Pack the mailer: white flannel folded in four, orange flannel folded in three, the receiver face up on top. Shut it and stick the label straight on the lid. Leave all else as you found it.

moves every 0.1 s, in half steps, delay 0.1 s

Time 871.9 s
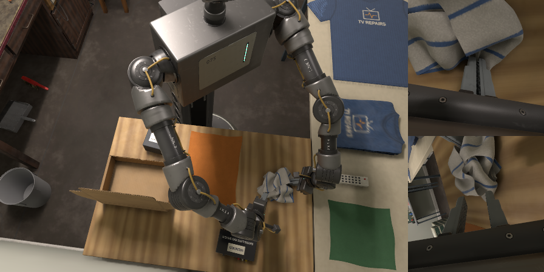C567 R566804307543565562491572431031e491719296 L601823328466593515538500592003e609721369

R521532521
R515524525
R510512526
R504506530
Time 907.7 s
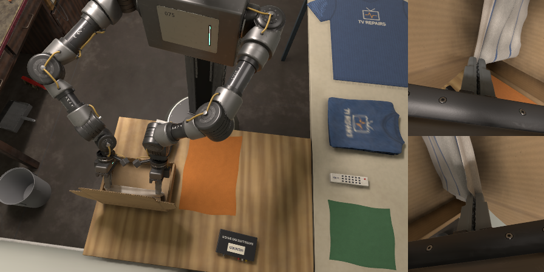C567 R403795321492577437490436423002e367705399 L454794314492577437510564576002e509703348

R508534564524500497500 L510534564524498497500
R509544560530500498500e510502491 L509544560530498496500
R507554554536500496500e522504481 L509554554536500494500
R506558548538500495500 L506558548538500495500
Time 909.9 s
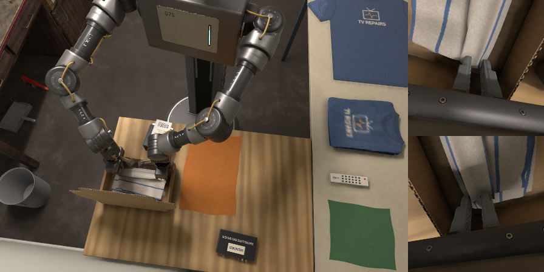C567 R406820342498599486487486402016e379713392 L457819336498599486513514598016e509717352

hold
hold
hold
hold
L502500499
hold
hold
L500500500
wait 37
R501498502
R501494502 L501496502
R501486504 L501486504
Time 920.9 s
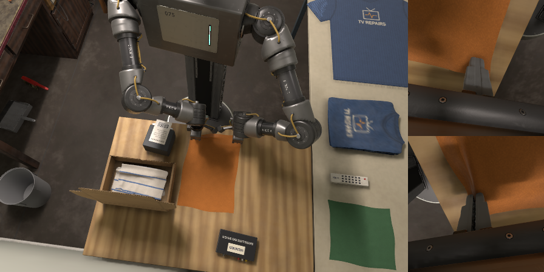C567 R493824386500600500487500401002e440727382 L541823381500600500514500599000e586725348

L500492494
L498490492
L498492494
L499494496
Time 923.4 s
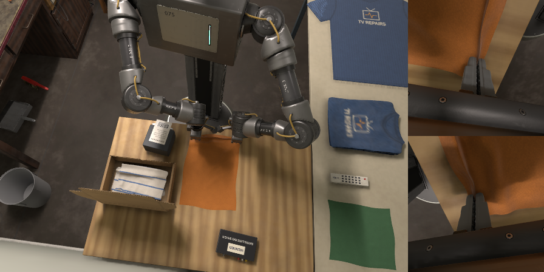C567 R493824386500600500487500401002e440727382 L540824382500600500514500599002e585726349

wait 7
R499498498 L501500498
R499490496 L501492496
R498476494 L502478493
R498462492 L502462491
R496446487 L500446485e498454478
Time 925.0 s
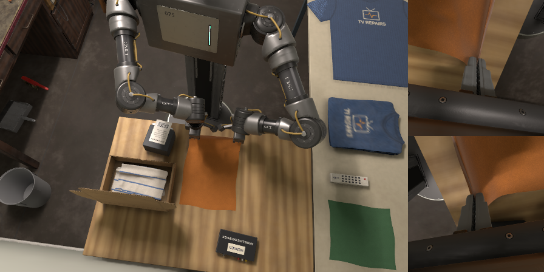C567 R492805379500600500486500401002e437713377 L540805374500600499514501599002e586709343

R493408446e492408479 L493406446
R492406444e496408485 L492406444
R489404441e495402489 L492404442
R491404440e498394494 L492404442
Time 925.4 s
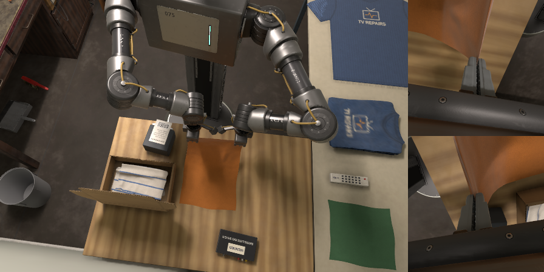C567 R491786367500600500487500401002e435693373 L538785363500600499514501599002e588691341

R492406442e500398500 L492406442
R492404444e504408505 L494404441e516410512
R493404446 L492404444e511402516
R491402446 L491404446e509412518
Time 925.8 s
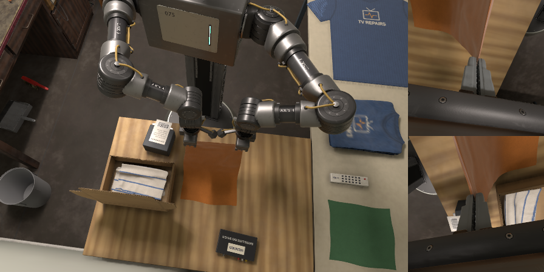C567 R489766356500600500487500401002e436674374 L537766351500600499514501599002e591672343

R491400446e509416518 L491400448e504412522
R491400448e516414520 L492398450e501412527
R494398452e519424524 L494398452e498420528
R496398455e524428526 L495400454e494424529
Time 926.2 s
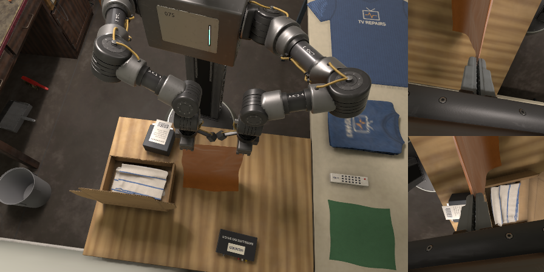C567 R488745345500600500487500401002e438658378 L535745340500600499514501599002e592655348

R491400455e532428530 L491400455e485422529
R481406456e527436530 L483404455e476430524
R471414458 L471414458e466442518
R454424463498500501500 L456424463498498501500e447438517
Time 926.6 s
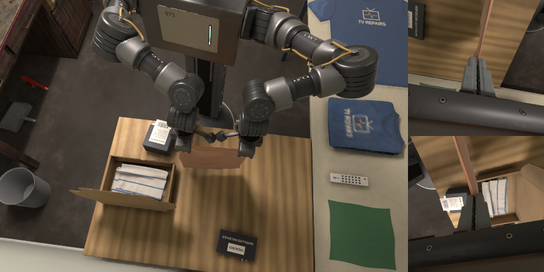C567 R485726336500600500487500401002e443646383 L532726332500600500514500599002e587641353

R438434466496500501500 L441434467e435442512
R421448473496500501500 L423448472496500499500e421458502
R409462480496500501500 L410462478496500499500e415474493
R401474482494500502500 L403474482494500500500e413484494
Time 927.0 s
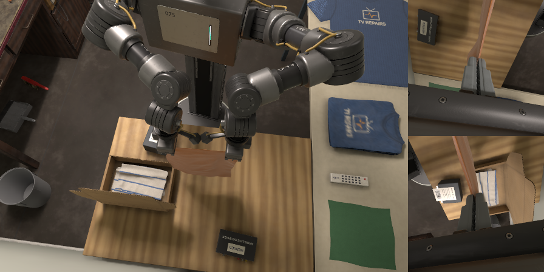C567 R470715331500600498487498401002e437639386 L518715326500600498513502599002e572632354

R400480485494500502500 L402480484494500502500e411488494
R405488490496500501500 L407490487494500502500
R408490491496500501500 L409494489
R410496492496500501500 L412498490494500502500
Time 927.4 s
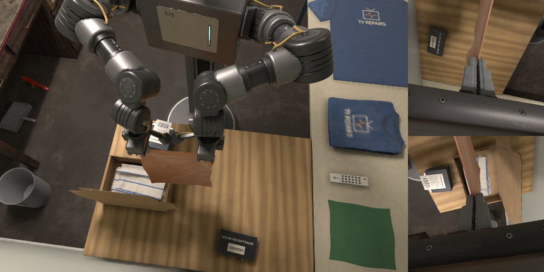C567 R451712328499600494487494401002e422636388 L498712323499600494513506599002e554630353

R410498492494500502500 L412500490
R409500493 L412500490494500502500
R409500493496500501500 L412500490494498500500
R410500492496500501500 L414502491494498500500e411508517
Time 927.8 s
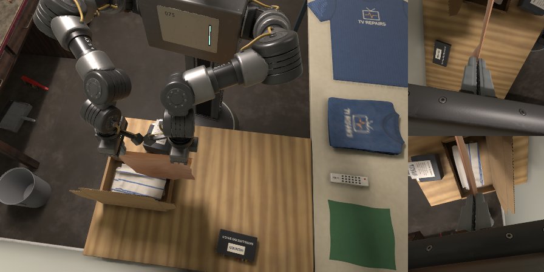C567 R432712326499600491487491401002e409635391 L480711321499600491513509599002e537632354

R413500494494500502500 L415502493
R415500493494500502500 L418502490494500502500
R419502492494500502500 L420504490494500502500
R428510487 L429512485494500502500
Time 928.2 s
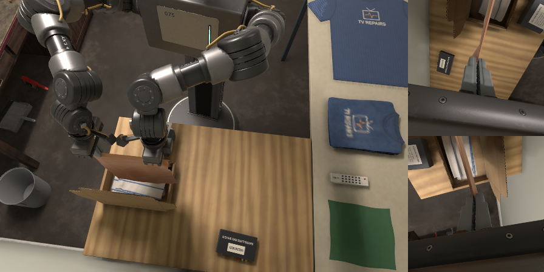C567 R415712325499599488487488402002e399636394 L463712319498599488513512598002e519635359

R439520482496500501500 L441522482496500499500
R454532478496500501500 L457532475494500500500
R466540476496500501500 L471542471
R482544474497500503500 L485546469496500501500
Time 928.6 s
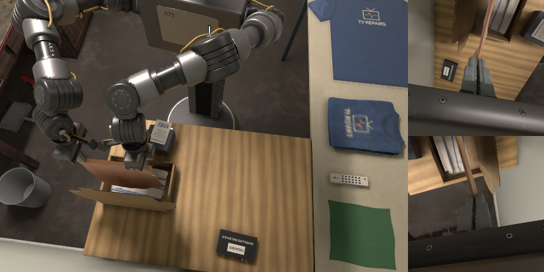C567 R405718321499599486487486402002e394641393 L452717315498599485513515598002e506643361

R492548473497500503500 L496550470496500501500
R497544476496500501500 L501546475
R498536480496500501500 L502540479496498501500
R498524486 L501528483
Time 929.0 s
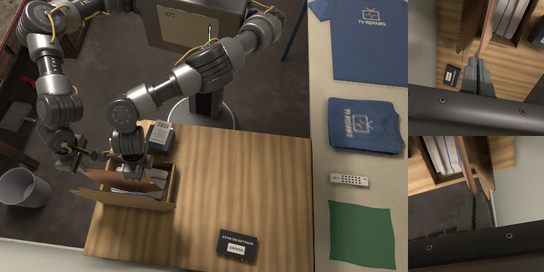C567 R403727316498599484487484402002e395648389 L451726310498599484513517598002e504650358

R498514492498500501500 L501518489
R499508496 L503508495
hold
hold
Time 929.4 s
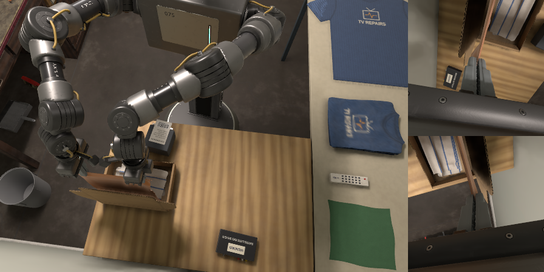C567 R403729315498599483487483402002e395649388 L451729309497598483512517598002e504652358

hold
hold
hold
hold
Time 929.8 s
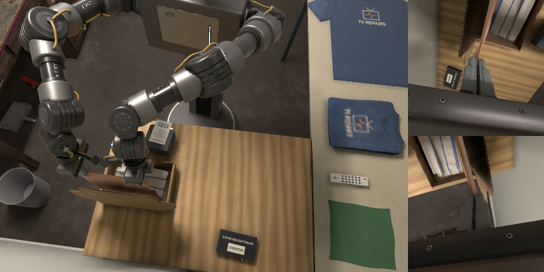C567 R403729315498599483487483402002e395649388 L451729309497599483512517598002e504652358

hold
hold
hold
hold
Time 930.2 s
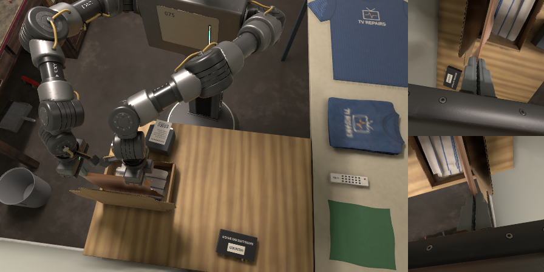C567 R403729315498599483488483402002e395649388 L451729309497599483512517598002e504652358

hold
hold
hold
hold
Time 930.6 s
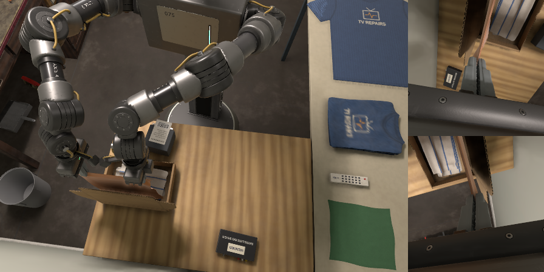C567 R403729315498599483488483402002e395649388 L451729309497599483512517598002e504652358

hold
hold
R500508500 L502510499
R499520502 L502520499
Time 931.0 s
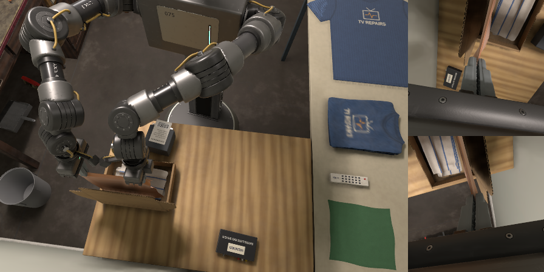C567 R403730314498599483487483402002e395650388 L451729309497598483512517598002e504652357

R500534508 L504536507
R501544516 L505544517
R504550534 L506548534
R506548548502500499500 L507548548501500498500
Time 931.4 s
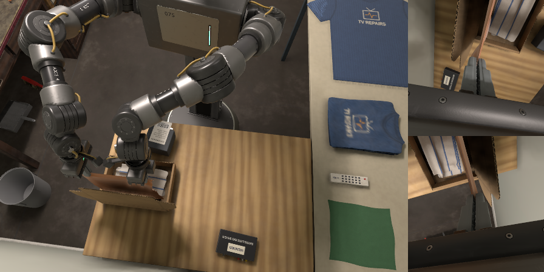C567 R404738318498599483487483402002e390653389 L451738312497599483512517598002e506655354

R506546559 L510548555
R506546559500500500500 L508548558
R506550559498500501500 L510550557498500501500
R506552557496500501500 L510554555496500501500
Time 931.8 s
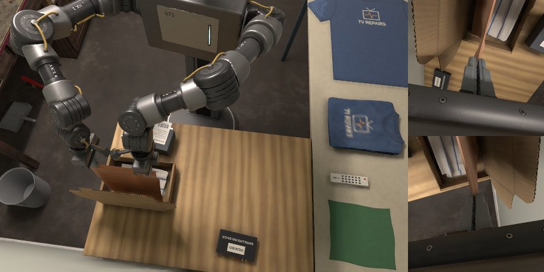C567 R405748329498599483488483402002e381657393 L453747323498599483513517598002e510658351

R506554557494500502500 L510554555494500502500e505516490
R506554557494500502500 L508554558494500500500
R506554557494500502500 L508552558494500500500
R506554557494500502500 L510556555494500500500
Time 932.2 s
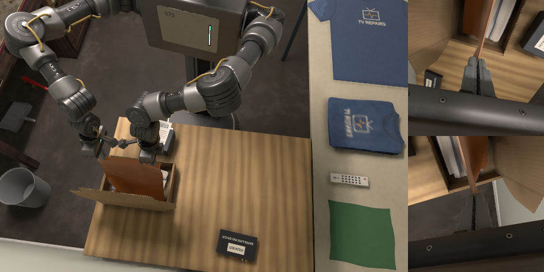C567 R407759340497598479488479403002e373662396 L454758334497598479512521597002e510662349

R504554543492500500500 L508556541492500500500
R503556526490500501500e483534505 L505556526490500501500
R499556496486502502500e493538496 L502556493486500502500
R494554466482500503500e499544490 L498554465482500501500
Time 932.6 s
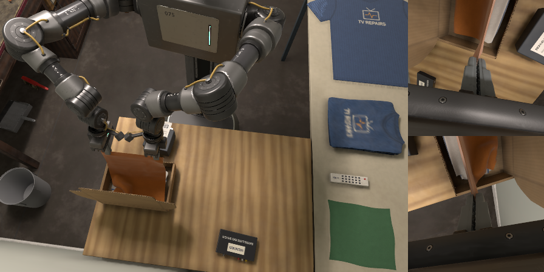C567 R407770345497596472488472405002e370669397 L455769339496596472512528595002e507669349

R491554448478500504500e502552487 L495554447480500502500e492560494
R491554440476500505500e499566490 L494556441478500502500e498572492
R491552440478500502500e495574495 L495554439478500502500e502578491
R491552440480500502500 L495550439478500502500e501572496
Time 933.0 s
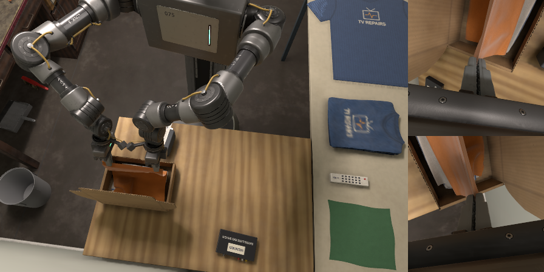C567 R406781334495591459489459410002e370682395 L453780328495591459512541590002e506682348

R492548442482500503500 L496546443480500504500
R492546444484500502500 L496546443484500502500e502558501
R492540444484502502500 L496542443486500502500e506560500
R493540446486502502500 L496544443488500501500e505558503
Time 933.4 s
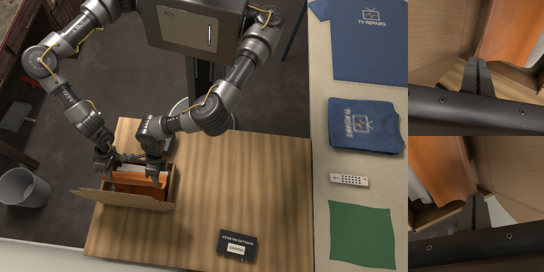C567 R404790323494586450489449415002e373691392 L452789316493586449511551585002e506694348

R493546446488500501500 L495546445488500501500e502558506
R491538446490500501500 L495540447488500501500e502552508
R494538466494500502500 L497540468494500500500e501548510
R498536492501500502500 L502536491502500499500
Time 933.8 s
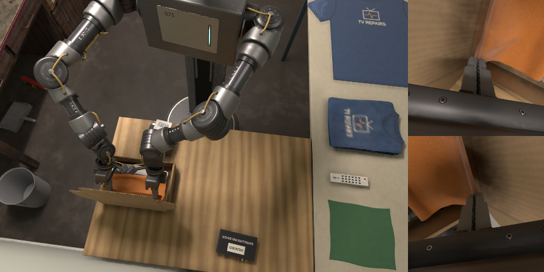C567 R403798313493583445489444418002e377700390 L451798307493583444511556582002e507705350

R503532524510500499500 L506532521510500499500
R506528548518500499500 L509528545518500497500
R507526560524500497500 L509528560524500495500
R506530563526500497500 L509528562526500497500
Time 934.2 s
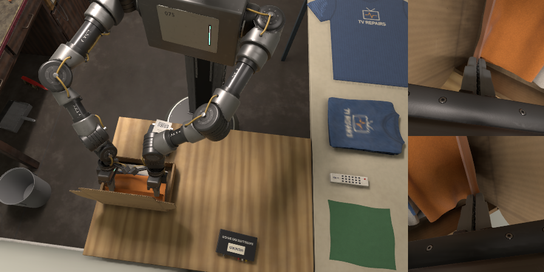C567 R404805320494588453489453412002e378702390 L452804314494588454512547588002e507709350

R506532563530502496500 L509532562528500496500
R506532559530502498500 L509532560530500496500
R505530555532500497500 L510532555532500495500
R506528548530500498500e517520493 L507528548530498496500
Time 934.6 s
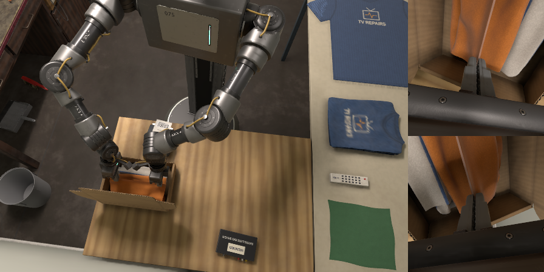C567 R405811332497596472488472405002e379704390 L453811326496596472513528595002e508712351

R504522536526500497500e517520493 L506524536526500497500
R501516525520500498500 L505516524520500496500
R501506510 L503506510
R499502504
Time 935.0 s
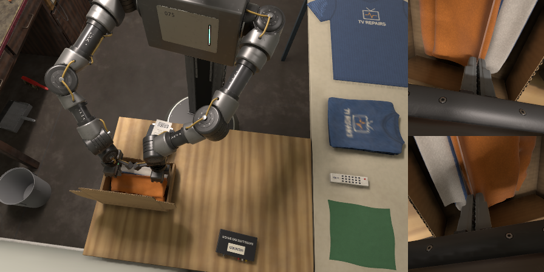C567 R406815337499599486488486402002e382707388 L454814331498599486513515598002e507715352

hold
hold
R499488496 L501490496
R498474492498500501500 L502476491498500501500
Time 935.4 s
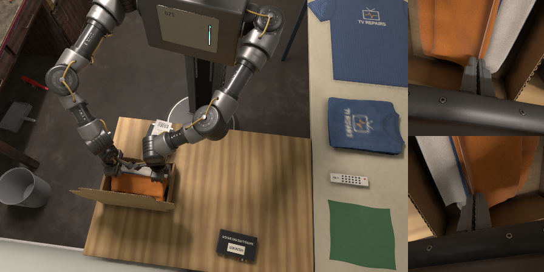C567 R406814337499599486488486402002e382707388 L454814331498599486513515598002e507715352

R498454484494500502500 L502456485494500500500e504464484
R497438482492500502500 L501438481492500500500
R496424487492500502500 L500424485492500500500
R497416490494502502500 L499416490494500500500
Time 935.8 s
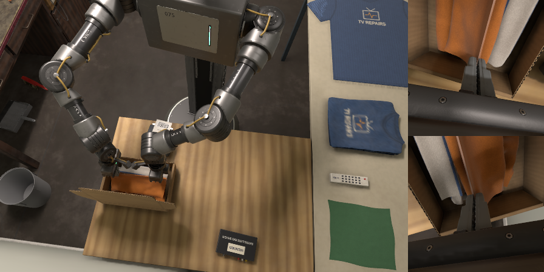C567 R406803334498598481488481403002e378699389 L453802328497598481513519597002e509706348

R500410500 L502412499
R500406508498500501500e478430510 L503408510
R501406516 L504408515e511430488
R500408523 L504408520e504418493
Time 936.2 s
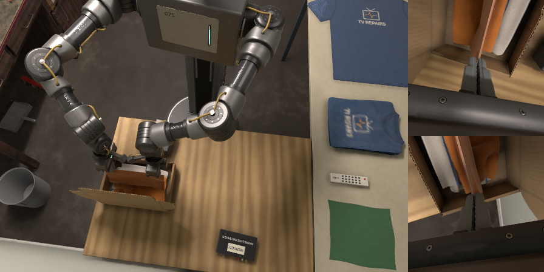C567 R406784335498598478488478403002e374686391 L454784329497598479513521597002e511694345

R502414529 L504416528e500408500
R504424534 L506426534e497414505
R504428536 L506430536e498416509
R504436534 L506438536e499424511
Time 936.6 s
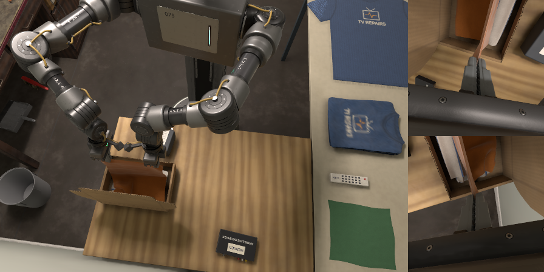C567 R407768341498598478488478403002e369675396 L454768335497598479513521597002e512676346

R502452529 L506454529e496438514
R502466520 L504468520e497456511
R499484511 L503486510e498478507
hold
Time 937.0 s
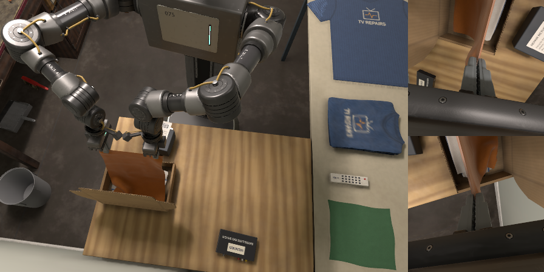C567 R407761346498598479488478403002e368670398 L455760340497598479513521597002e511666348

hold
hold
hold
hold
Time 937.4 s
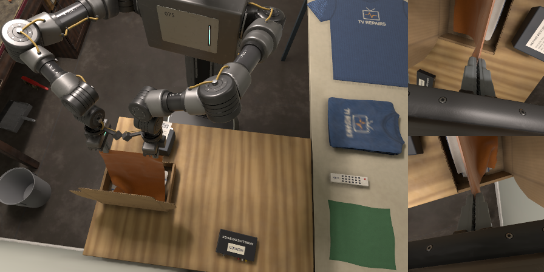C567 R407761346498598479488479403002e368670398 L455760340497598479513521597002e511666348

hold
hold
hold
hold
hold
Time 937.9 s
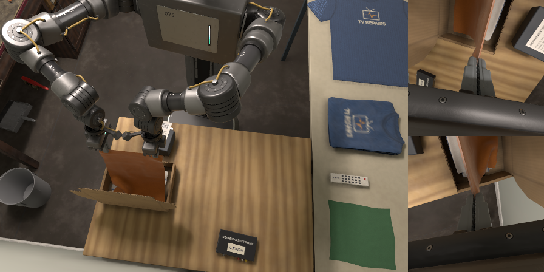C567 R407761346498598479488479403002e368670398 L455760340497598479513521597002e511666348

hold
R499490496 L500492494
R499478488502500501500 L499482488
R495462476504500501500 L497466476502500499500
R495450468 L497452468504500499500
